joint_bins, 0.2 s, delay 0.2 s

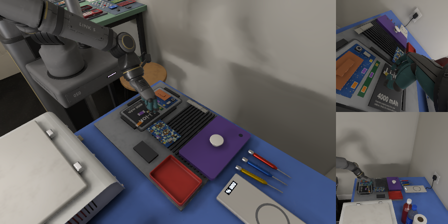R joints 52 51 75 136 -113 59 110, 432 78 30, -1 0 -100, 97 -24 -1, 7, tips 14 25 91, 15 54 92, 5 36 63. Torso joints 474. Base. Camera 807 -229 501, -48 51 -71, 75 67 -3

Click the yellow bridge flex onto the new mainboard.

125 131 122 128 122 127 130 22 128 128 128 128 128 128 128 128 128 128 128 128 128
